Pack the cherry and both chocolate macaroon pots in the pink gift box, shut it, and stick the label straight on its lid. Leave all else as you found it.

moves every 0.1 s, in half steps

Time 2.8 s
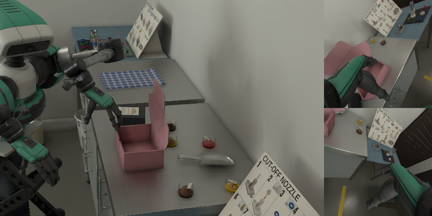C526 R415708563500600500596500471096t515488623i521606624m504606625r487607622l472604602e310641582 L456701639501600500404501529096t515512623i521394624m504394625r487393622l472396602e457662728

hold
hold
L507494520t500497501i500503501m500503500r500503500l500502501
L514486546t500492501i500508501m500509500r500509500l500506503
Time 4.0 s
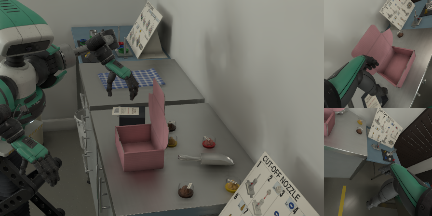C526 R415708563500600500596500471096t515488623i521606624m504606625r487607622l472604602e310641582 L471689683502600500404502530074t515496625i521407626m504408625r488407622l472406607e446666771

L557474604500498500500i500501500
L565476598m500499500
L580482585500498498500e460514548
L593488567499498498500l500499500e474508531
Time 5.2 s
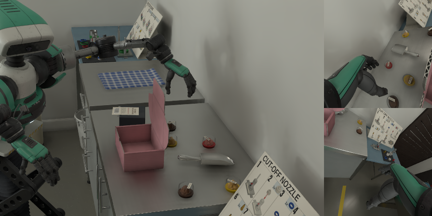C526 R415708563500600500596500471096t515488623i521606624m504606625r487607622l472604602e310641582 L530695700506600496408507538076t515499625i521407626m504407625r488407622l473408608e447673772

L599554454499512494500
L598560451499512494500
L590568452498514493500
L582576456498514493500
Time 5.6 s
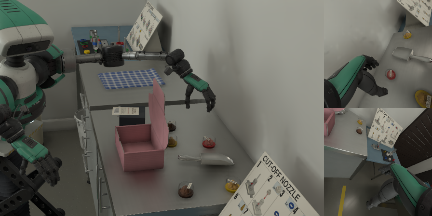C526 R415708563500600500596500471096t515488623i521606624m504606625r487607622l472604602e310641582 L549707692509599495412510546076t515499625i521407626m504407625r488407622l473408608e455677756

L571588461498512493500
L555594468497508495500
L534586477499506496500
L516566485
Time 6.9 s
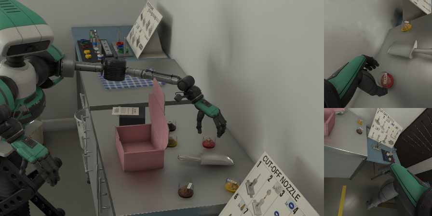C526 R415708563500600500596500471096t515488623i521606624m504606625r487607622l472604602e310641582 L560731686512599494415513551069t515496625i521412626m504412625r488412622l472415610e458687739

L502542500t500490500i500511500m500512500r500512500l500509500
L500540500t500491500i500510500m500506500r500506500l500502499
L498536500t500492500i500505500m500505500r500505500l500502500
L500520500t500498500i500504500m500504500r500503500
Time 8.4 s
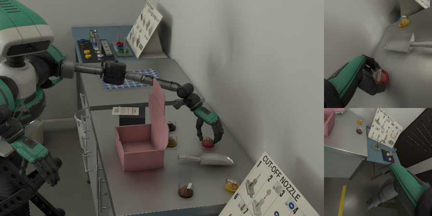C526 R415708563500600500596500471096t515488623i521606624m504606625r487607622l472604602e310641582 L559739686512599494416513552048t515486624i521424625m504423625r488429622l473427609e458691739

L453446540498508500500
L430440553498508500500
L417440562498508501500e460478624
L411442563498508501500e452476614
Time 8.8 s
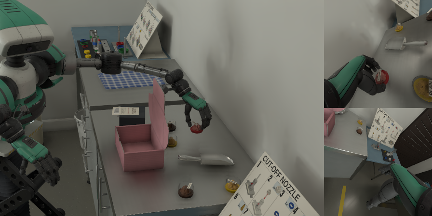C526 R415708563500600500596500471096t515488623i521606624m504606625r487607622l472604602e310641582 L545726697512599492419515557048t515486624i521424625m504423625r488429622l473427609e453688761

L411446561500508502500e445478602
L409448561500508502500e438482594
L407450560500508502500e437482584
L406450560500510502500e427482581
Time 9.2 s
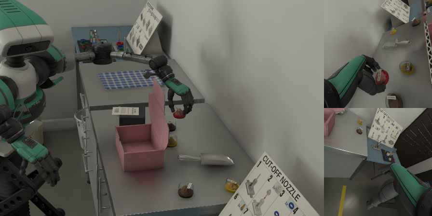C526 R415708563500600500596500471096t515488623i521606624m504606625r487607622l472604602e310641582 L527716709512599491422515561048t515486624i521424625m504423625r488429622l473427609e440684781

L402450557500510502500
L401452554500510502500
L398454548500512502500
L396458541500514502500
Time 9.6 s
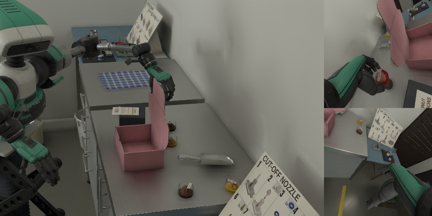C526 R415708563500600500596500471096t515488623i521606624m504606625r487607622l472604602e310642582 L506707719511599489427515566048t515486624i521424625m504423625r488429622l473427609e424680794

L393462528500516500500
L388466512502518500500
L391478482502524500500
L400490453502526500500
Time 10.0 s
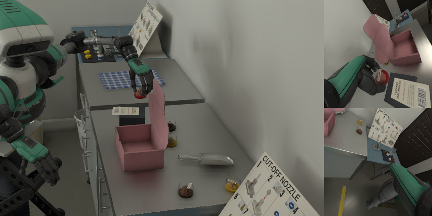C526 R415708563500600500596500471096t515488623i521606624m504606625r487607622l472604602e310641582 L484702719511599489437515576048t515486624i521424625m504423625r488429622l473427609e409678802

L424506422502526500500
L449518402502522500500
L476528387502520500500
L491532385500516500500e596512453
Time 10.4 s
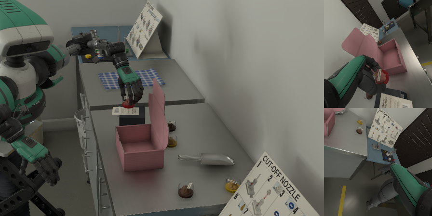C526 R415708563500600500596500471096t515488623i521606624m504606625r487607622l472604602e310641582 L476706699510599489449514585048t515486624i521424625m504423625r488429622l473427609e417679799

L500538387500514502500
L506540388500512502500
L511548392500510502500
L516556397498508500500
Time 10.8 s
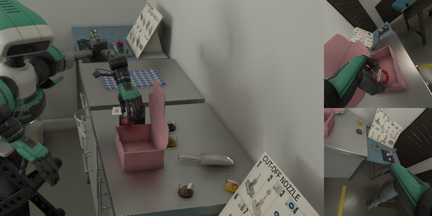C526 R415708563500600500596500471096t515488623i521606624m504606625r487607622l472604602e310641582 L477715677507599489455513589048t515486624i521424625m504423625r488429622l473427609e436682785

L518568406498508500500
L518578416498508500500
L513584435
L510582457498504500500e519530465
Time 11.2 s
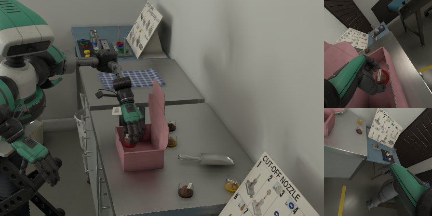C526 R415708563500600500596500471096t515488623i521606624m504606625r487607622l472604602e310641582 L480731662506599489460513591048t515486624i521424625m504423625r488429622l473427609e447689772

L507566479e506522483
L503544495e502512490
L502522500e498508500
hold
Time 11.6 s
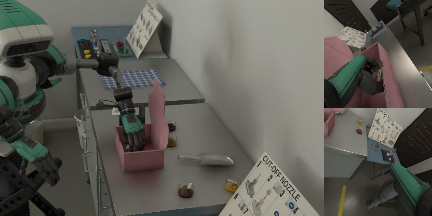C526 R415708563500600500596500471096t515488623i521606624m504606625r487607622l472604602e310641582 L481739660506599488460514591048t515486624i521424625m504423625r488429622l473427609e448692770

L500500500
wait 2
Lt500496500i500503500m500501500
L500492500t499500500i500501500m500501500
L500478500t500501500i500499500m500499500r500499500l500499500
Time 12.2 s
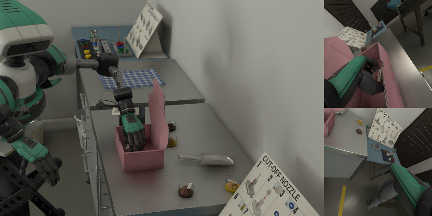C526 R415708563500600500596500471096t515488623i521606624m504606625r487607622l472604602e310641582 L481738660506599488460514591049t515487624i521423625m504423625r488429622l473427609e447692770

L500458500t500501500i500498500m500498500r500498500l500498500
L498432501t500502500i500497500m500497500r500497500l500497500
L492414500501502502500t500503500i500497500m500497500r500496500l500496500
L474410498500502500500t500505500i500494500m500494500r500490500l500490500
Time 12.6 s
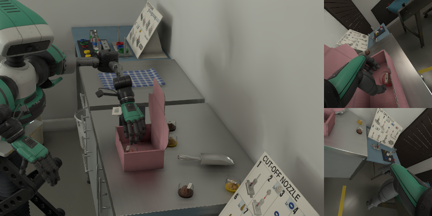C526 R415708563500600500596500471096t515488623i521606624m504606625r487607622l472604602e310641582 L480724660506599488461513591055t515490624i521420625m504420625r488426622l472424609e448689770

L456420494t500503500i500494500r500488500l501490500
L453442489m500496500r500490500e505472495
L464462487500498500500
L480482491l499497500
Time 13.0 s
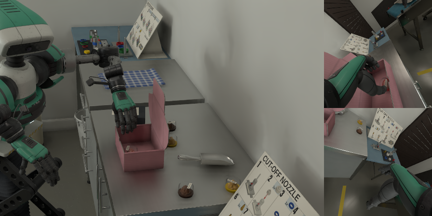C526 R415708563500600500596500471096t515488623i521606624m504606625r487607622l472604602e310641582 L472714658507599488460514591062t515492624i521415625m504415625r488414622l473414609e449683769

hold
hold
hold
B500499503
B500495510
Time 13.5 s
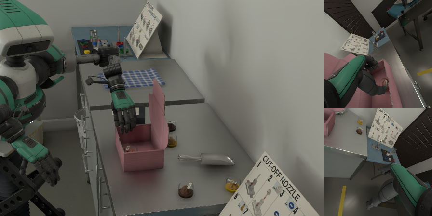C526 R415708563500600500596500471096t515488623i521606624m504606625r487607622l472604602e310641582 L471713658507599488460514591062t515492624i521415625m504415625r488414622l472412609e449683769

B500490522
B499484534
B499478546
B500473556
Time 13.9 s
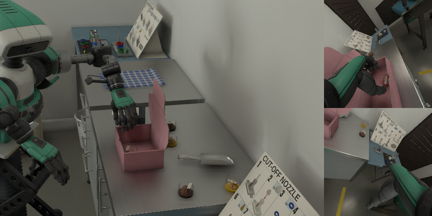C526 R423708563500600500598500479096t515488623i521606624m504606625r487607622l472604602e317641573 L471713662507599488452514587062t515492624i521415625m504415625r488414622l472412609e440683771

B501469565
B501466572
B501463578
B501462583
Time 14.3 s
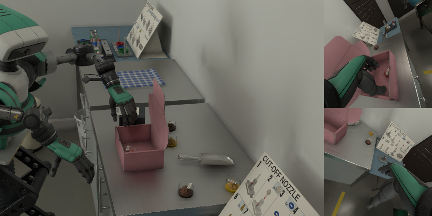C526 R442708566500600500600500499096t515488623i521606624m504606625r487607622l472604602e336641554 L470713672510599490436514576062t515492624i521415625m504415625r488414622l472412609e418683772

B501461585
B501460585
B501461583
B501462579
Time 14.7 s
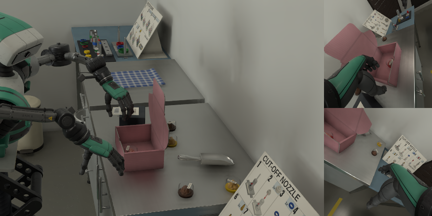C526 R464708573500600500597500522096t515488623i521606624m504606625r487607622l472604602e364641537 L466713683512599492420514559062t515492624i521415625m504415625r488414622l472412609e391683769

B501465574
B501468567
B501473559
B500477549
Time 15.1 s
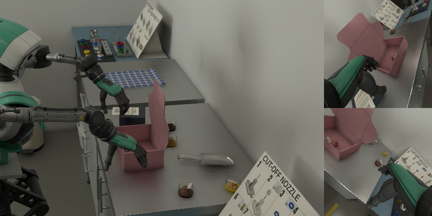C526 R480708583500600500591500541096t515488623i521606624m504606625r487607622l472604602e389641529 L461713691513599495410514542062t515492624i521415625m504415625r488414622l472412609e371683761

B500482538
B500488526
B500494514
hold
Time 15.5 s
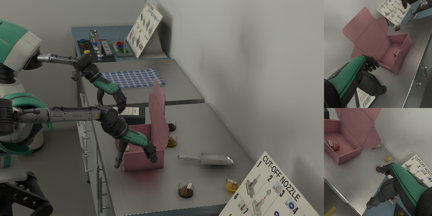C526 R487708588500600500588500548096t515488623i521606624m504606625r487607622l472604602e400641527 L458713695513599496407514535062t515492624i521415625m504415625r488414622l472412609e363683757

hold
hold
hold
hold
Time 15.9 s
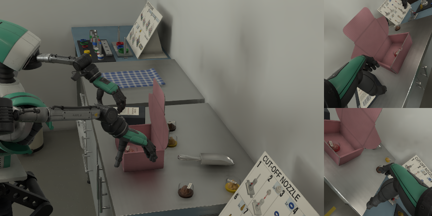C526 R486708589500600500588500548096t515488623i521606624m504606625r487607622l472604602e400641527 L458713695513599496407514535062t515492624i521415625m504415625r488414622l472412609e363683757

R518506502500498500500t500503501i500497501m500497500r500497500l500498501 L512498517500498500500t500503500i500497500m500497500r500497500l500498499
R535512506500496500500t500508501i500492501m500491500r500491500l500494503 L524498539t500507500i500493500m500493500r500493500l500494498
R563522513500492500500t500512501i500489501m500488500r500488500l500492504 L542496566500496498500l501495498
R583528516498490500500t500506500i500495500m500489500r500490500 L557496581500494498500l501498499
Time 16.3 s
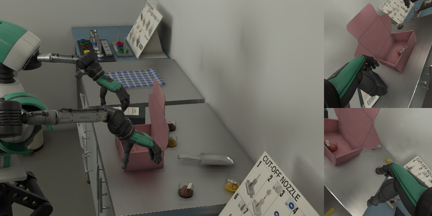C526 R493710590500600500586500551088t515495624i521597626m504598625r488599622l472599605e408643526 L462713702514599496407514533073t515497624i521409625m504409625r488409622l472407608e363683757

R595534516498488500500t500504500i500496500m500495500r500495500l501496502 L569496589499492498500l500499500
R598534519500486498500t500503500m500499500r500498500l501497501 L577498582499494496500l500500501
R596536521500486498500t500508501i500495500m500499500 L588498570499496494500e547500484
R593536522500486498500t500501500i500501500m500499500 L594500553499496494500l500499500e561498478
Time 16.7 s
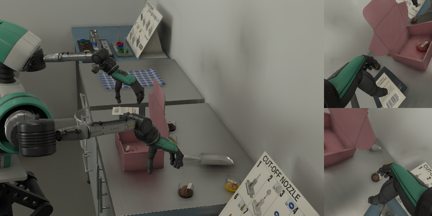C526 R512717594500600499581501558077t515501624i521593626m504593625r488593622l473594607e429657526 L478712719516599496406517530076t515499624i521408625m504408625r488407622l473408608e369684755

R580536517500486498500t500504500i500498500m500498500 L589502534499498494500
R568534510500488498500t500498500i500500499m500499500l500498501 L578506517499498496500
R558528508500490498500t500499500i500499500 L575508506499500494500
R547530509500492498500 L582518499498500493500
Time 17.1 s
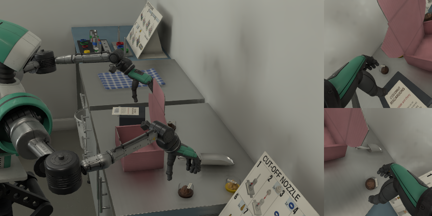C526 R526724597499600500576501565075t515502625i521592625m504592625r488593622l473593608e442687530 L495713724519598495406520528076t515499624i521408625m504408625r488407622l472406607e382685749

R535528510499490498500l500500501 L596530494498500493500
R519520507l500501500 L597546488499500494500
Rl500502499 L592556483502500492500
L567558485501498494500
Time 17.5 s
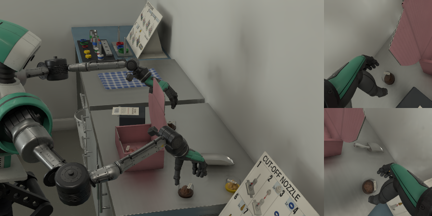C526 R531729598500600499573501568076t515502625i521593626m504592625r488593622l473593608e446697536 L514722722523597494407523529076t515499624i521408625m504408625r488407622l472405607e398689736

L542550489
L518530494
R500498502l499503499
hold
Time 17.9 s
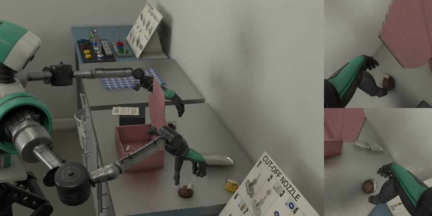C526 R531728598500600499573500568076t515502625i521593626m504592625r488593622l473591608e446696535 L519729721524597494407525528076t515499624i521408625m504408625r488407622l472405607e402692730

hold
hold
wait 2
L500498502
hold
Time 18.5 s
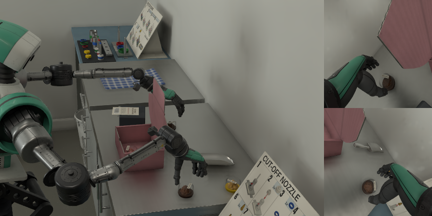C526 R531729598500600499573500568076t515502625i521593626m504592625r488593622l473593608e446697536 L519728721524597494407525528076t515499624i521408625m504408625r488407622l472405607e402692730

hold
hold
R500514500t500504500i500496500m500495500r500495500l500495501 L500512498t500494500i500506500m500505500r500505500l500502501
R498528500t500509500i500490500m500489500r500490500l500489501 L502526499t500489500i500512500m500511500r500510500l500507502
R498540500t500511500i500489500m500488500r500488500l500488501 L502538499t500488500i500513500m500512500r500512500l500510502
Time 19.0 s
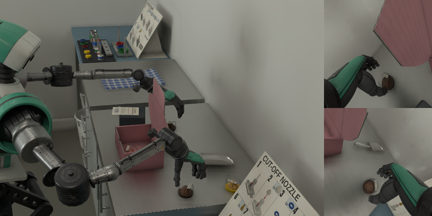C526 R531730598500600499573500568072t515503625i521591626m504590625r488591622l473590609e446697535 L519730721524597494407525528071t515497624i521411625m504410625r488410622l472406608e402693729

R500540500t500510500i500489500m500488500r500488500l500491499 L502540499t500488500i500507500m500512500r500512500l500511501e501512494
R500540500t500509500i500496500m500495500r500495500l500498499 L502540500t500496500i500505500m500505500r500505500l500505500e502512492
R500536500t500502500i500495500m500496500r500495500l500498500 L500534500t500497500i500504500m500504500r500504500l500504500e501512494
R500522500t500498500i500496500m500499500 L500520500t500502500i499500500m500500501r500502500l500504500
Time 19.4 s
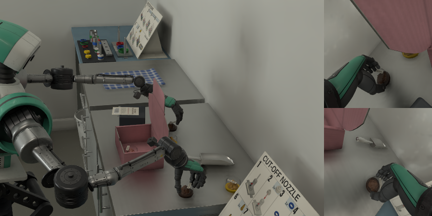C526 R531739598501600499573500568049t515515625i521579626m504578625r488579622l473579609e445699535 L520738721525597494407525528049t515486624i521422625m504422625r488422622l472418609e403695728

Rt500502500i500497500m500498500r500494500l500495500 L498514500t500496500i500501500m500502500r500505500l500507500
Rt500508499i500497499m500498499 Lt500491499i500503500m500503499
Rt501510499
Rt501510499i500496500m500497500r500497500l500498500 Lt500490499i500504500m500504499r500502500l500502500
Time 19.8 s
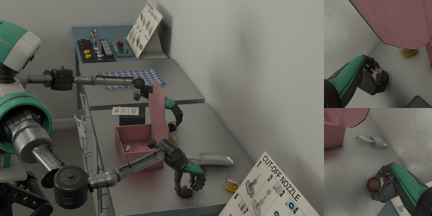C526 R531740598500600499573500568048t515515625i521578625m504577625r488573622l473575609e445699535 L520739721524597494407525528049t515485624i521421625m504421625r488427622l472425609e403696728

Ri500495500m500495500l500498500
Rt500508499i500494500 Lt501492499i499505499m500505499
hold
hold
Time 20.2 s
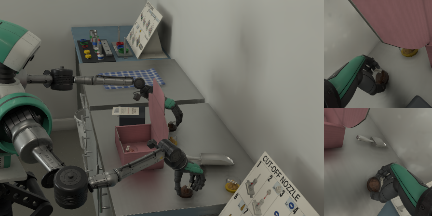C526 R531740598500600499573500568047t515515624i521578626m504576626r488571622l473573609e445699535 L520739721524597494407525528049t515485624i521422625m504422625r488428622l472426609e403696728

R498484501500506500500 L498478501502496499500
R493464504500512500500 L490454506502492500500
R483438510500518498500 L470424513504484501500
R469424517502522500500 L446412518504476501500
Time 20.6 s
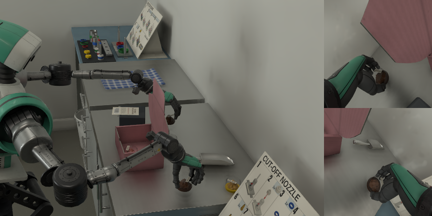C526 R529732599501600499579500561047t515514624i521577626m504576626r488571622l473573609e444696534 L516730722524597499405524521049t516486624i521422625m504422625r488428622l472426609e400692733

R458416523502526500500 L423414514504474501500
R451416523500526500500 L406428504502478500500t499491499i500504500e421458572
R445422522500522500500 L397442494500484500500e415466564
R442432519500518500500 L393452483498488500500e415476554
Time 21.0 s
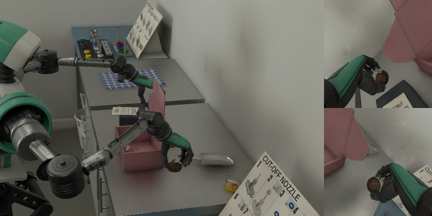C526 R519716604501600500588499547047t515514624i521577626m504576626r488571622l473573609e442687531 L498716723525597503403525507049t515486624i521422625m504422625r488428622l472426609e384684748

R449448515500512500500 L395460467498490500500e424484542
R463466510500508502500 L399466449497492497500e435488532
R481482504 L412476428497494497500
L431486410496494499500
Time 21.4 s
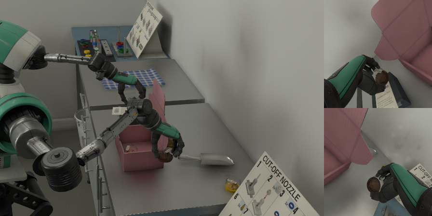C526 R513710606501600499591500542047t515514624i521577626m504576626r488571622l473573609e441680529 L479710712528596503404528501049t515486624i521422625m504422625r488428622l472426609e370681755

L460498392
L485508383498496501500
L506516382e577502461
L518522383500496500500e586502451
